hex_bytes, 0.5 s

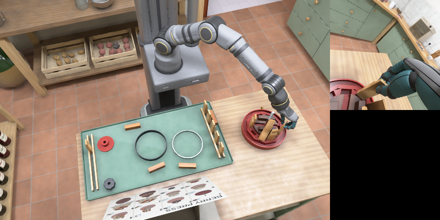R 450 982 515, 2 100 -1, 73 -2 -68, 4, tips 12 33 105, 19 49 106, 3 49 105. Base. Camera 1128, -5 85 52, 100 5 0

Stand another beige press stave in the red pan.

7DC7E88487A07EC831FFF800800800800800800800800800800800800
